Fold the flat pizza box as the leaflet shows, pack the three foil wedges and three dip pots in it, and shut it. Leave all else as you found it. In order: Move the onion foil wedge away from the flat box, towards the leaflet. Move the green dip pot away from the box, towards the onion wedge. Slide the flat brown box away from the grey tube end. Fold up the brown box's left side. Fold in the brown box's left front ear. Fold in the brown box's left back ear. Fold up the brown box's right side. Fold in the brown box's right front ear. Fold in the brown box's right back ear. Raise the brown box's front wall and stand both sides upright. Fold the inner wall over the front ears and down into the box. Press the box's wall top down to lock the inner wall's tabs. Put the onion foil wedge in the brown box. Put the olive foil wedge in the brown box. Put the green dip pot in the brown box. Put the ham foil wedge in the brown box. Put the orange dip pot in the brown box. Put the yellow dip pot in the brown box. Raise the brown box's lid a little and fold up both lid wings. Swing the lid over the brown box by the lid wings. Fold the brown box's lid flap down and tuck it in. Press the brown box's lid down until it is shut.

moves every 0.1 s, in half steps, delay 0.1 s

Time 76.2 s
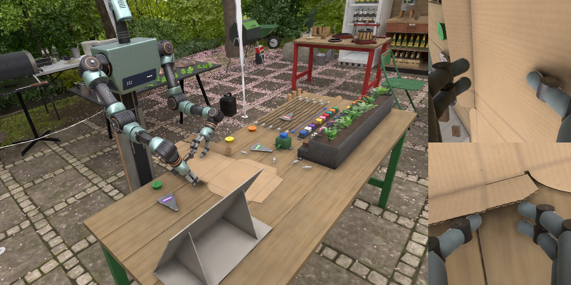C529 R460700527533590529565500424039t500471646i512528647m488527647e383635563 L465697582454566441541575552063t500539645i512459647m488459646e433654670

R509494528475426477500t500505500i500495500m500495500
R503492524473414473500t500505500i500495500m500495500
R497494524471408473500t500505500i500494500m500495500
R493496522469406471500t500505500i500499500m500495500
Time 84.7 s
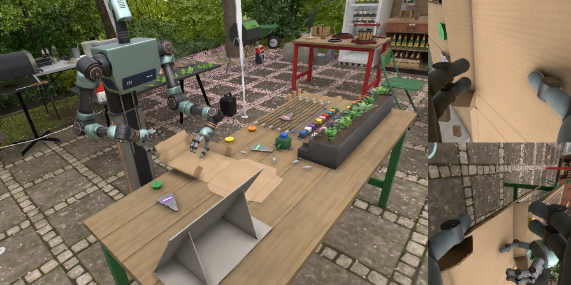C529 R409682593551559562538419546065t500459645i512541646m488541646e313653599 L464696582454566441541575551067t500543645i512459647m488459646e433654669

R459492468t500499500 L494468496t500513498
R475494483 L498476502t500504499
L498488504t500487501
Lt500483502
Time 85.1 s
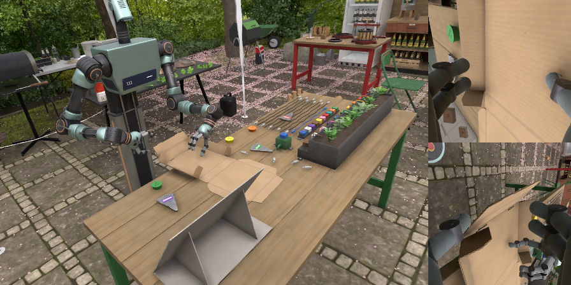C529 R401681586551559563538419546066t500458645i512541646m488541646e300645586 L463690580452566442542575551085t500561644i512459647m488459646e432654667

Lt500484501
hold
Lt500496500
R498500502
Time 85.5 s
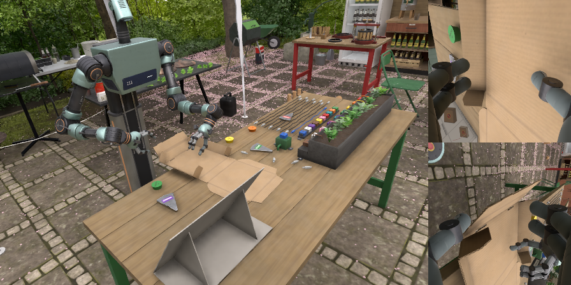C529 R401681587551559563538419546066t500458645i512541646m488541646e300645586 L463690580452566442541576551068t500544645i512459647m488459646e432654668

R496500504
hold
hold
hold
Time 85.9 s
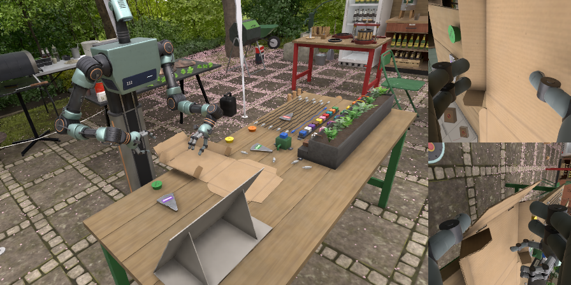C529 R401681587551559562538419546066t500458645i512541646m488541646e300645586 L463690580452566442541576551067t500543645i512459647m488459646e432654668

R502496496490490494500t500492500i500508500m500508500 L507480532t500508500i500491500m500491500
R504490490478478491500t500483500i500517500m500517500 L515462561t500516500i500483500m500483500
R506488490474474489500t500475500i500524500m500524500 L515458571500502498500t500525500i500477500m500478500
R506490490472474489500t500473500i500523501m500523501 L513462571498506496500t500524500i500475500m500475500
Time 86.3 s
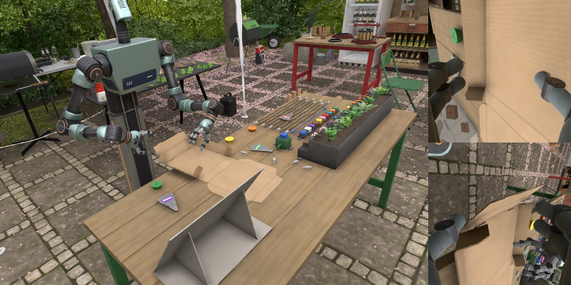C529 R401680585548562562531422555079t500451646i512547647m488547647e302646585 L465686586452566442542575551080t500549646i512452647m488452647e433655672

R505490488472474489500 L507468570496512490500t500516500
R504490490474474489500t500491499i500511499m500511499 L499474564495520482500i500489499m500489500
R504490490474474491500i500505499m500505499 L491482560493528476500t500506500m500496500
R504492490474474491500 L487486559491534470500t500503500i500499500
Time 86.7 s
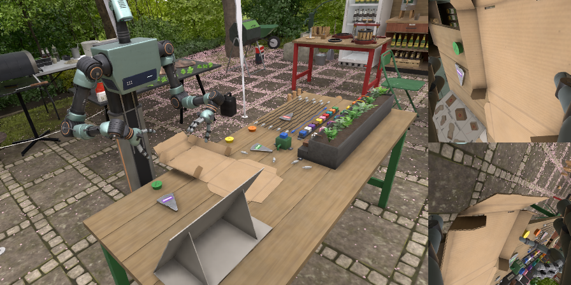C529 R402678583542571557512434574126t500425646i512571647m488571647e307649585 L467679601453568444552573545126t500572646i512427647m488428647e435657684

R504496490474472489500 L483490561491536468500
R504500492475474487500t500499500 L481492559491536468500
R504506492475472487500 L479496559491538466500
R506510494475472487500 L476500557491538466500
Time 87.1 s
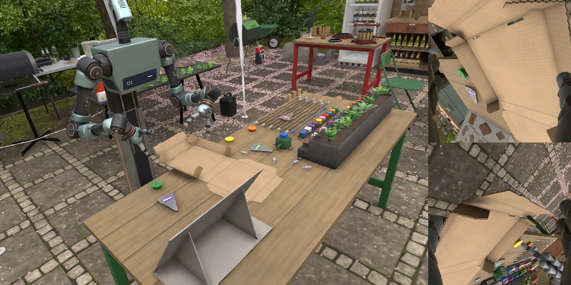C529 R403678580537579549488452587126t500425645i512574647m488574646e313652586 L463677616457576452579558520126t500575646i512426647m488426647e433658693

R506512494475472487500 L474506557491538466500
R504512496476474489500 L470510557491538466500
R504514496477474489500 L466516558491538466500
R504516496479476489500 L466522556491536468500
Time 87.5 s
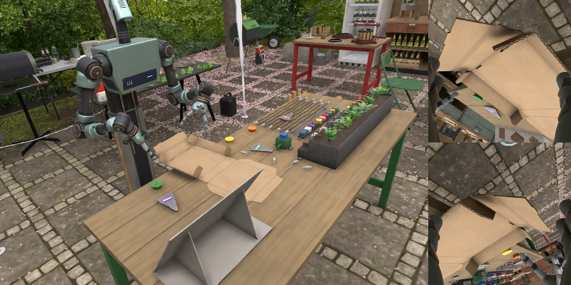C529 R404681578534584541466470589126t500425645i512574647m488574646e318654591 L458679628464583457593536491126t500575646i512426647m488426647e427658705

R502526498484482493500 L474534543493526474500
R502532502492492496500 L483538525497516484500
R502522502498498498500 L492526510500508494500
hold
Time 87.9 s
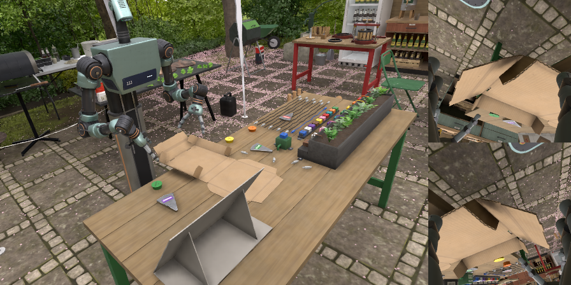C529 R405687578534586537455480587126t500425645i512574647m488574646e321656597 L453686636471586459594519473126t500575646i512426647m488426647e418656715

hold
hold
hold
hold
R500516504 L496518498
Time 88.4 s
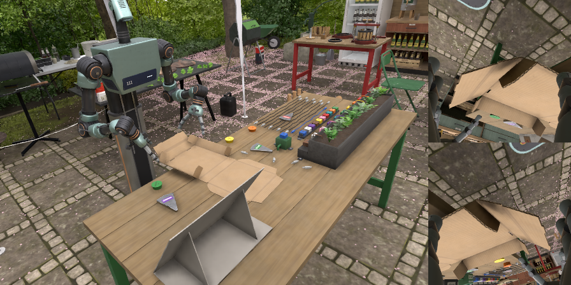C529 R405687577534586537455480587126t500425645i512574647m488574646e321656598 L453687636470586459594520473126t500575646i512426647m488426647e417656715

R504534506 L494536496
R504538508 L492538494
R504532510498500498500 L492532492
R511522516 L487522487
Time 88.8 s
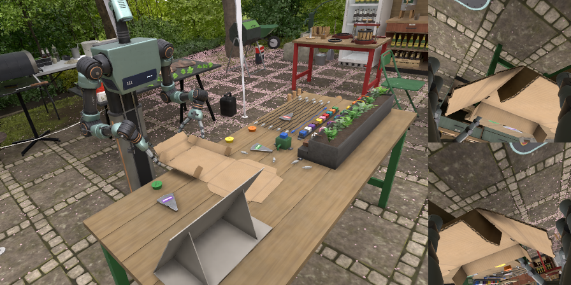C529 R406693578534586537455480587126t500425645i512574647m488574646e322657602 L452693635470586459594520473126t500575646i512426647m488426647e413657713

R515508521500500500500 L483510481498498500500
R517500523 L481502479
R517498523 L479498477
R517498523 L479496475t500499500
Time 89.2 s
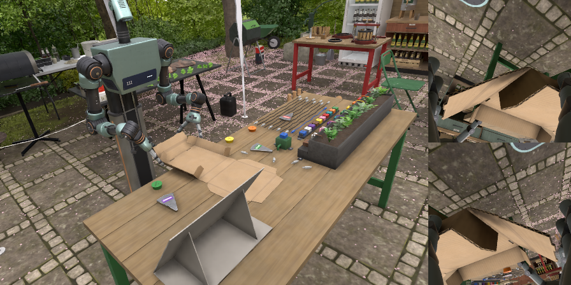C529 R410696583535586537455481587126t500424645i512574647m488574646e328657610 L449696631470586458594520474126t500576645i512426647m488426647e407657707

R517498523 L479498475t500498500
R513498517t500502501 L487500485500502500500
Rt500504502 Lt500496501
Rt500506502 Lt500495502
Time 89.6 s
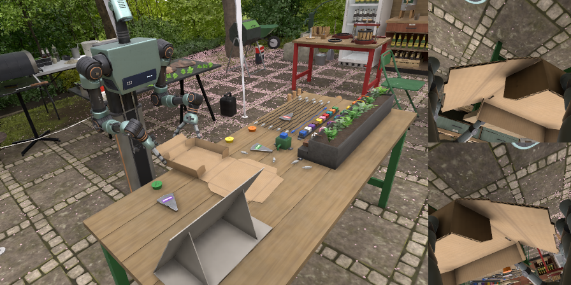C529 R412696586535587536456481588126t500421644i512574647m488574646e333657617 L446696627471586458595519475126t500578644i512426647m488426647e400657699

Rt500507503 Lt500494502
Rt500510502i500496500m500495500 L498498496t500490502i500504500m500504500
R506498504506498502500t500516502i500488500m500488500 L498496494500500506500t500484502i500512500m500512500
R510496504510500502500i500488500m500488500 L500494490500498510500t500484502m500509500
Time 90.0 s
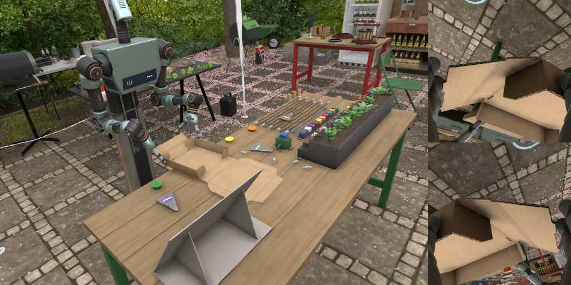C529 R412696586535587536457481588126t500423644i512571647m488572646e333657617 L446696627471586458595519475126t500576644i512428647m488428647e400657699

R514494501512502503500t500515502i500489500m500502501 L503494488501498512500t500485501i500510499m500498500
R512494501512504503500t500513501i500489499m500507500 L501494488501498512500t500488501i500510499
R512494499512504503500t500512501i500489500 L501494488501496514500t500489501i500511500
R512494499514504503500t500512501i500489500 L503494488501496516500t500489502i500512500
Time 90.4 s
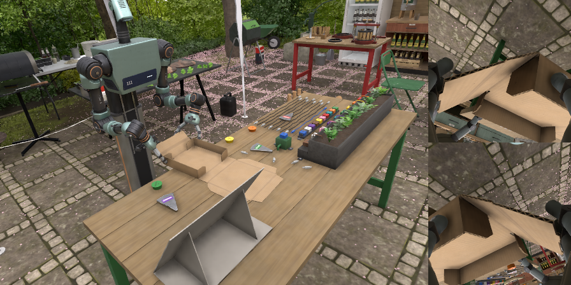C529 R415695585534585541461473588114t500432644i512556647m488572647e336658613 L447695625466585458594527479115t500567644i512443646m488427646e404658698

R516494495516504505500t500512501i500495500 L509494486501496516500t500488502i500511500
R520492493518506505500t500513502i500495500 L511494483501496518500t500488502i500505500
R522492493518506505500i500495500 L513494481501494520500i500504500
R522492493520506505500t500512502 L515494481501492522500t500489501
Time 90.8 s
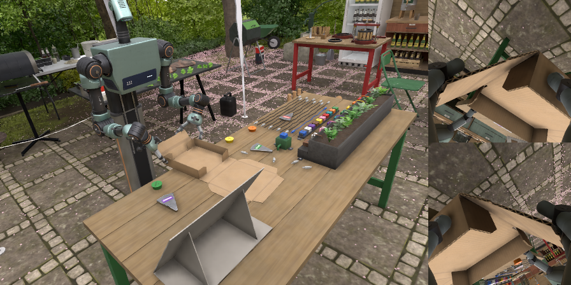C529 R418694583533582547469462587107t500436644i512548647m488572646e338659606 L450694623460581458592538486106t500563644i512453647m488427646e412659697

R526494491522508505500t500513502 L517494479501492522500t500489501
R528494489522510507500 L519494477501490524500t500488501
R527494487522512507500t500512501 L519496475501488524500t500488501
R529496487522514507500t500512501 L521496475501488524500
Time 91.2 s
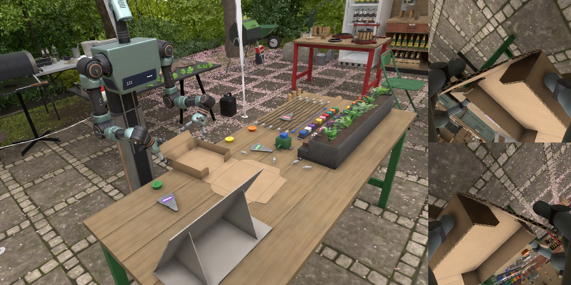C529 R422692580533577555479449584102t500440644i512545647m488572646e342659598 L454692619453576456586551496101t500559644i512455647m488426646e421659696

R530496489522516507500t500505502i500495500m500494502 L521496475501486524500t500489501
R530496489524516509500 L519496475503482524500t500496502i500504500m500505502
R530498489522520509500 L519498475505480524500t500496502i500505500m500506502
R530500489520522509500t500505502m500498501 L519500475505480522500
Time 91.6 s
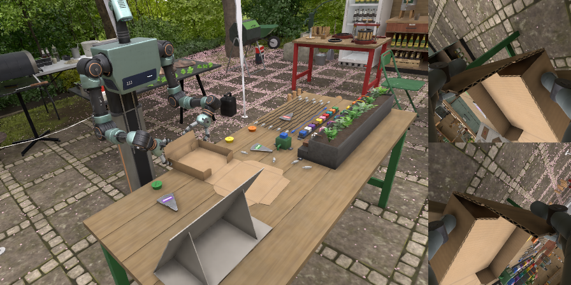C529 R428691576536571561494437577096t500442645i512541647m488569648e346658591 L459691614448571452577563510097t500556644i512456647m488428647e429658694

R526502489518516507500 L519502479503484520500
R521504487518510505500 L517504483501490520500
R522504489516508507500t500503501m500499500 L517504483501492518500m500501500
R522504493512512509500 L515502481505488514500
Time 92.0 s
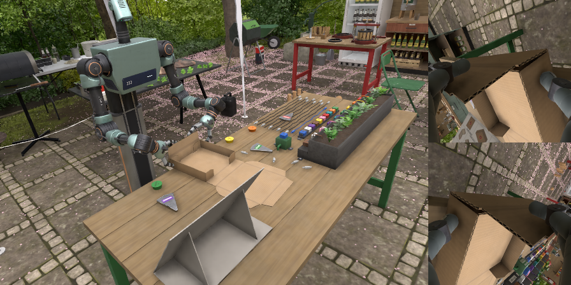C529 R432691572539567563508429570093t500444646i512540647m488568648e349657587 L464691611445566449567571521092t500555645i512460647m488431648e435658692

R522502495509514512500 L513500481508486510500
R524502497507516514500 L509502480512484507500
R526502497503516514500 L511502477514484505500
R528502495501516514500 L513500475514484505500
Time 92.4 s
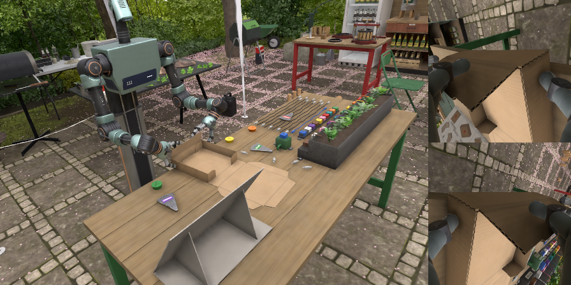C529 R437691570539569561522428566093t500444646i512540647m488567648e353657585 L468691608448568449560572535091t500554645i512460647m488432648e437657689

R528504493501516516500 L515502475514484503500
R528504493499516516500 L515504475516484501500
R524504495499518516500 L511504479516484501500
R518504499499518516500 L507504484514484501500m500501501
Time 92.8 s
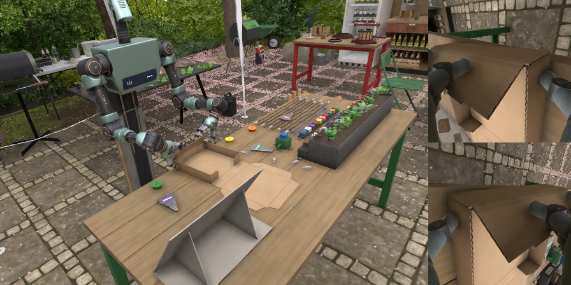C529 R442692567538575555538433564093t500443646i512540647m488567648e359656586 L471692603453574452555567551092t500555645i512460647m488431648e438656683

R516504499497518516500 L505502484514482501500
R516504499497516516500 L505502486516482501500
R514504501497516516500 L503504488518484499500
R510504504495516516500 L501504488518486499500
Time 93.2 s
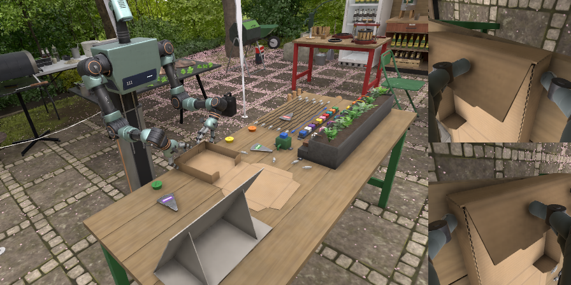C529 R445693566534580548553441560094t500443646i512540647m488567648e364655588 L473693600459580456548559565093t500556645i512460647m488432648e437656678

R508504504493514516500 L500504490518486497500
R508506504493514518500 L498506492520486497500
R506508504493512518500t500507500i500497500m500496500 L498508492520488497500t500494501i500503500m500503500
R504508506493510518500 L498508494518490497500
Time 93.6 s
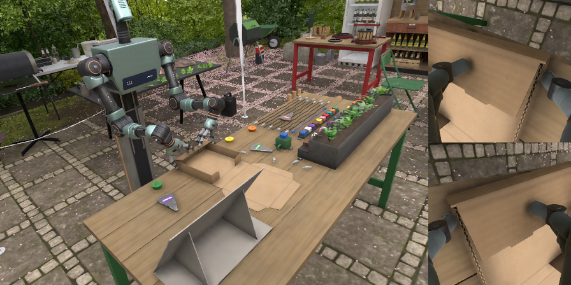C529 R447694566528587541566452557094t500442646i512540647m488567648e369654592 L473694599465587464543549576093t500556645i512459646m488432649e434655672

R502504506497508512500 L496504496512492497500
R500500504498504504500i500497500
R498500504
hold
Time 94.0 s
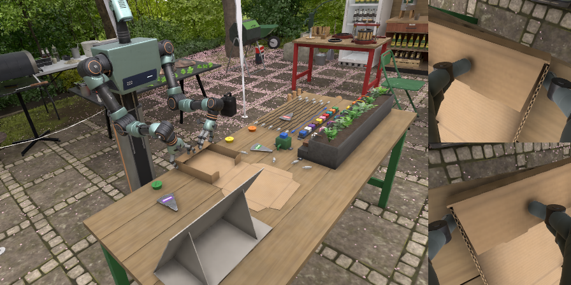C529 R447695566523590537571458557091t500443645i512539646m488563648e372653594 L474694598468590469541542581091t500556646i512460646m488435649e432654668

R496500504 L496502502500498500500
R486502499498506498500 L495504512498492496500
R476504495494512496500 L493506524498486494500
R470504497502524502500t500508501i500495500m500498500 L491506530502474502500t500494500i500504500m500501500
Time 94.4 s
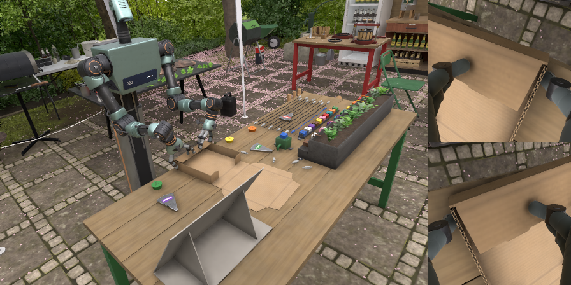C529 R446695566525590535572458555089t500446646i512540647m488563648e371654595 L473695600471590467539542582089t500553646i512459646m488435649e431654669

R470504499510532510500t500505500i500501500 L491504530507466512500
R480504499508524508500t500504500i500505500m500497500 L497504520505474512500t500497500i500497501
R492504498504510504500t500504500i500504500m500497500 Lt500497500i500498501m500502500
Rt500504500i500501500m500497500 L502502504502498500500t500496500i500499500m500503500
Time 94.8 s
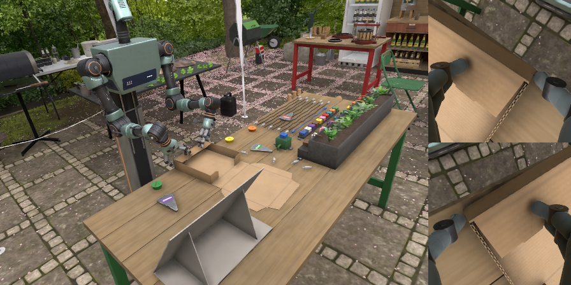C529 R441695566529589535582458540083t500452646i512543646m488560648e365656596 L472695604472589464521542588085t500548646i512456647m488436649e428656675

Rt500504500i500499500m500497500 Lt500496500i500502500m500503500
Rt500505499i500497500m500496500 Lt500496500i500503500m500503500
R498498500500500500500t500505499m500496500 L498498500500500500500t500496500i500504500m500503500
Rt500503500i500485499m500498500 Lt500495500i500515499m500504501
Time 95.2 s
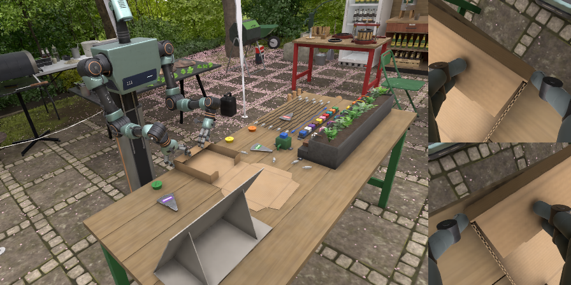C529 R441695566528589535582458540077t500456646i512545646m488557648e365656596 L472695604472589464521542588080t500545646i512455647m488440649e428656675

Rt500498500i500487499m500502499 Lt500499500i500512499m500500499
Rt500501500i500485499m500500499 L500500502t500502500i500510500m500497499
Ri500489500m500499500 Lt500500499i500507500m500498499
R498502502m500498500 Li500507499
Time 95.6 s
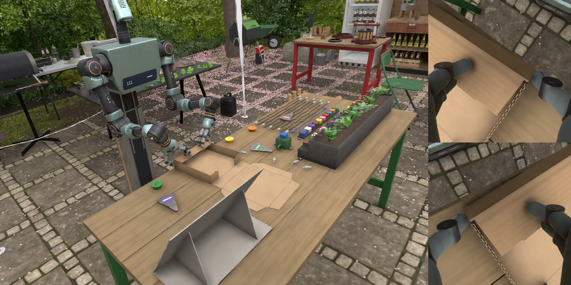C529 R441695566529589535582458540074t500456646i512538646m488556647e364656595 L472695604472589464521543588078t500546646i512461647m488441648e428656675

R498504502t500503500i500490500m500498500 L502504504t500498500m500501500
R498506502498500502500m500498500 L502506504504500498500t500497500i500508499m500502500
Lt500499500i500493500m500504499
R498504502500500502500t500501500 Lt500508500i500485501m500508499
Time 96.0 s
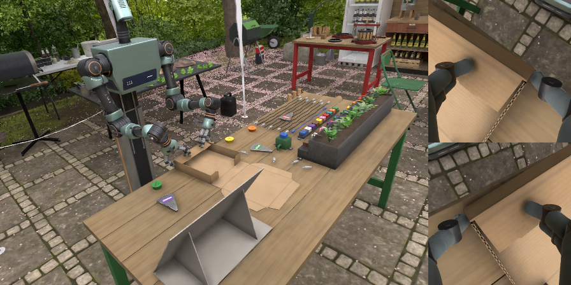C529 R441695566528589535582458540071t500457645i512535647m488554647e365656596 L472696604472589465521542588075t500544646i512463646m488441648e428656675

Ri500493499m500501499 Lt500509500i500482501
Rt500501500 Lt500507500i500488500m500505499
Rt500499500i500494500 Li500497499
Rm500502500 Li500502500
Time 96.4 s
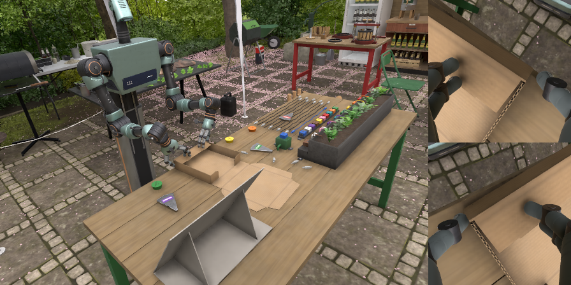C529 R442695566528589535582458540071t500456645i512535647m488554647e365656595 L472696604472590465521541589086t500552646i512447647m488449647e428656675

R498498500500500500500m500501500 Li500502500
hold
Rt500501500 Li500501500
hold
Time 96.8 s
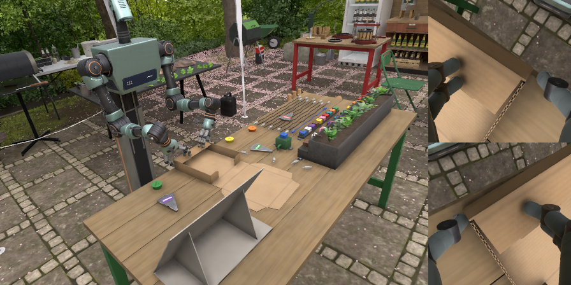C529 R442695566529589536581458540073t500455646i512534647m488556647e365656595 L472696604472590465521541589085t500552646i512449647m488450647e428656675

hold
R498506502 L498498500
R498508502498500502500 L498498500500500502500
R496508502
L500498500
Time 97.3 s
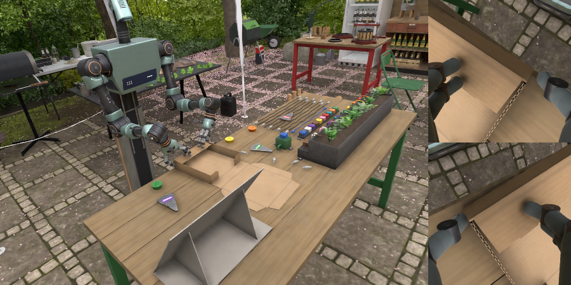C529 R442695566529589535582458540072t500455645i512534647m488556647e365656595 L472696604472589465521541589085t500552646i512449647m488450647e428656675

Rt500499500
hold
R496506502500506504500t500502500i500493499m500499500 L496498502500496502500t500496500i500504500m500504500
R490504510513530511500t500507500i500490499m500496501 L488496505505470514500t500488500i500512500m500512500
R485500519525556519500 L480494509509444528500m500512500
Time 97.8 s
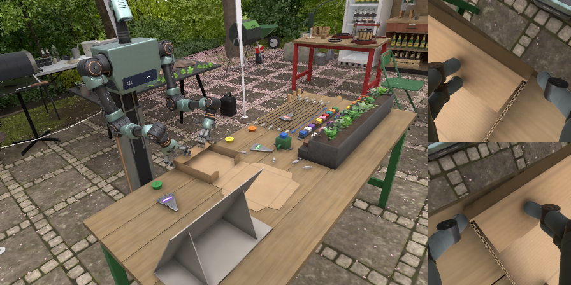C529 R442695566529589535582458539073t500455645i512535647m488556647e364656595 L472696604472589465521541589085t500552646i512449647m488450647e428656675

R485496525531568525500t500505500i500491499 L474490507512434536500t500491500i500512500m500512500
R491492526533568527500t500505500i500491499m500497500 L474488501514432539500t500495500i500512500m500512500
R497490524535566526500t500505499i500490498m500496499 L478488497516434539500t500496500i500512500m500512500
R501488520533564527500t500506499i500492499m500494499 L482490495518438539500t500489500i500512500m500512500
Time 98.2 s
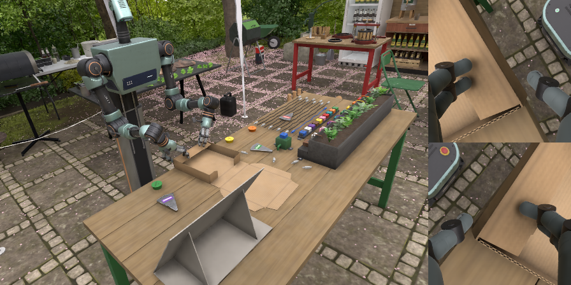C529 R439694570532586540595469490062t500461646i512528646m488552648e361657597 L467694605468585459469532590061t500540646i512463647m488460647e426657679

R505488514523546521500t500507499i500492499m500493500 L488492495515454529500t500488500i500505500m500512500
R502494508510522510500t500500501i500502501m500499500 L494498498509478514500t500489500i500505500m500511500
Rt500504501i500503501m500493500 Lt500495499i500506499m500507499
Rt500504501m500488500 L496502502t500486495i500514496m500514496
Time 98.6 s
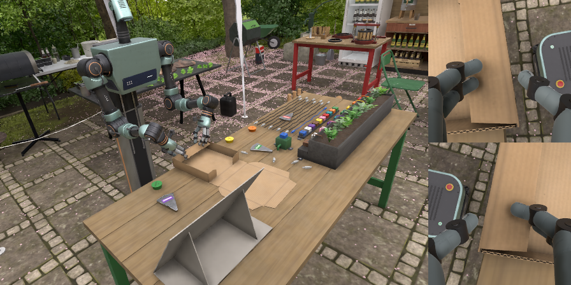C529 R440693573535583544588487454049t500467645i512520645m488545647e360657598 L465692604466583456436514576040t500528646i512473647m488469647e425658679

Lt500477491i500520494m500522494
Rt500505500m500488500 Lt500481493i500517495m500519495
R500498500t500505500m500488500 Lt500491497i500508499m500511498
Rt500510498i500493499m500493499 Lt500502501i500498502m500502500
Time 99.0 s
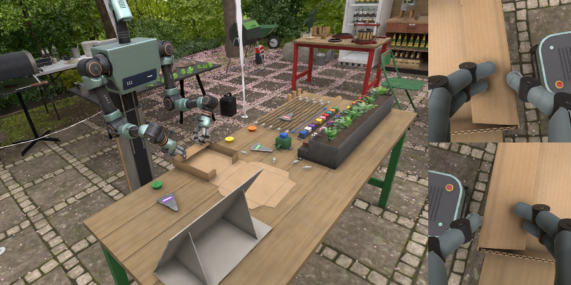C529 R440693573535583543588487454041t500471646i512524646m488534647e360657598 L465691604465583456436514576012t500515642i512490642m488481644e424658679

Rt500521492i500483495m500486496 L500500500500500500500t500503502i500495503m500501501
R498500502t500530486i500476491m500479493
R498500502i500481493 Li500492501
Rt500521490i500486495m500480494 Li500493501
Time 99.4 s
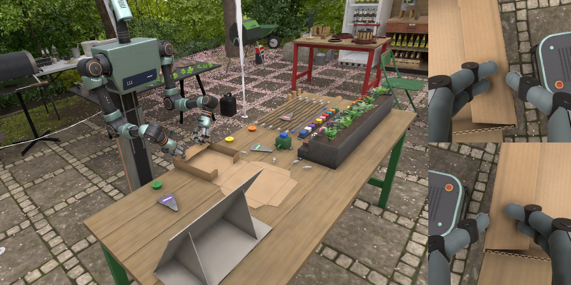C529 R440692573535583543588487454017t500484642i512510642m488526645e360657598 L465691604465583456436514576014t500517643i512489644m488481645e424658679

Rt500513495i500494499m500484496
Rt500509497i500499501m500487497 Lt500508502i500491502m500494501
R502502502504510506500t500504500i500504503m500493499 L498498498504492504500m500493501
R506498504511522514500t500498502i500508504m500499500 L498498494511480512500
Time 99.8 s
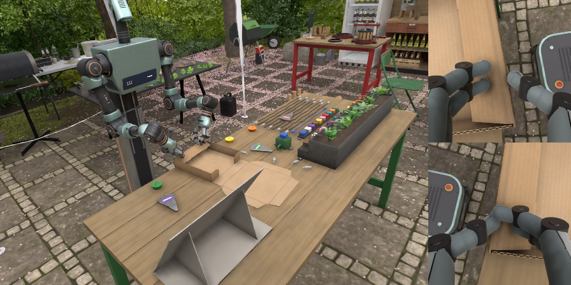C529 R440692573535583543588486455002t500492640i512501640m488521644e360657598 L465692604465583456436514576020t500518644i512482645m488481646e424658679

R508500506513526515500t500495502i500510504m500502501 L498498492513474515500m500498501
R508504506513524513500t500494502i500509503m500504501 L500500492511476514500
R508508504508516510500t500493502i500507502m500505502 L502504492506486508500
R508514500t500491502i500512502m500502502 L504512494502494504500
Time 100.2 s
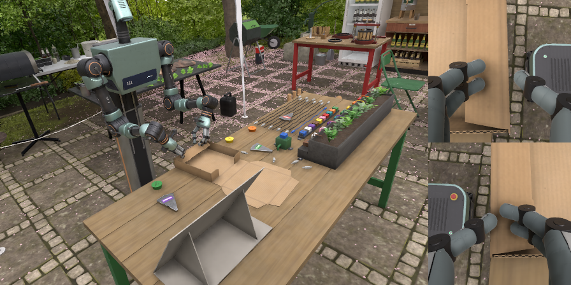C529 R442692573535583544580498440010t500488642i512509644m488520644e362657599 L464691602465583457424502565032t500525645i512476647m488476646e424657677

R508522498t500492502m500502502 L506520494
R508532496500502502500t500493502i500509501 L510528494
R510542494t500490504i500506501m500501501 L510532494
R510550494t500490505 L510532494m500498501
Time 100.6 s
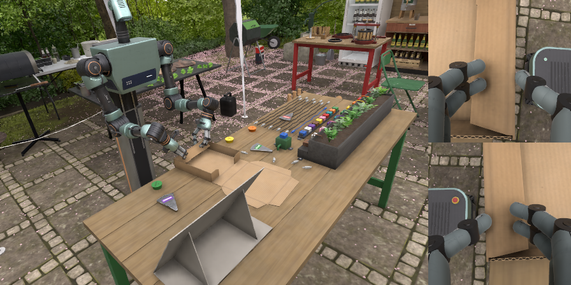C529 R443692573535582544578500438023t500482642i512520646m488523646e363656597 L465694601465583456422501563033t500526646i512476647m488477646e426657676

R504504498500500500500t500490506 L506502496
Rt500490506 Lt500497499
R504506502t500491504 L504496498500500500500t500496499
Rt500497501 Lt500495499m500503499
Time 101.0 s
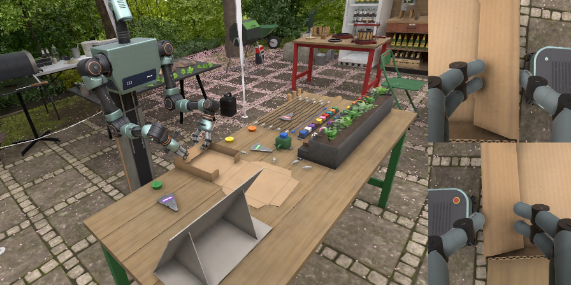C529 R444693572534582545578502438034t500472647i512523647m488524647e364656596 L467695600465583456422500563037t500528646i512476647m488473647e426657676

Rt500503499 Lt500495499
Rt500505498 Lt500495499m500505499
R498504500t500505498 L498502502t500495499
R500524498498500500500 L500514500m500508499
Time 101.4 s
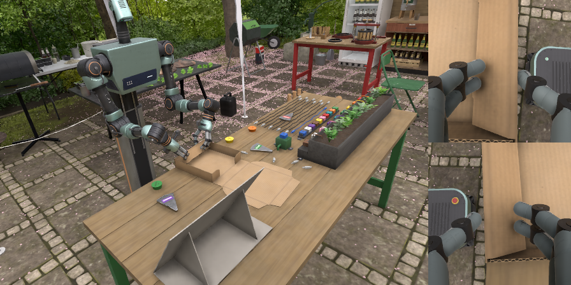C529 R444693572535582545578500438035t500472647i512524647m488524647e364656597 L466695600465583456422501563036t500527646i512476647m488471647e426657676

R498540500 L500524502t500495499
R498536502 L500528502t500495499m500508499
R496526502498502500500t500502499 L498526502t500495499
R498516502 L498518502t500495499
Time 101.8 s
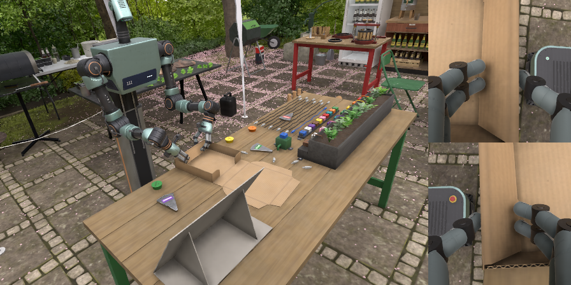C529 R444699572535583544578500438033t500474646i512524647m488524647e363656597 L466699600465583456422501563032t500526646i512476647m488477646e426657677

R496510502500500500500 L498514504
Rt500501500 Lm500502499
L498506502
Lm500501500
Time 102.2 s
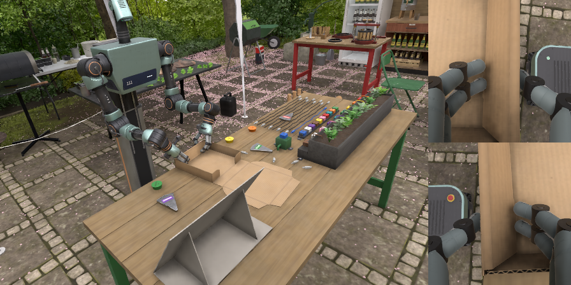C529 R444701572535583543578499438032t500475645i512524647m488525647e362657598 L466701600465583456422501563030t500524645i512476647m488478646e426657677

Lm500501500
Rt500500501i500495500m500495500 Lt500498500i500505500m500500501
R496504500t500499500 L498504502t500499500m500499501
R494504502i500495500m500495500 Lt500501500i500505500
Ri500495500m500499500 L496504502i500505500
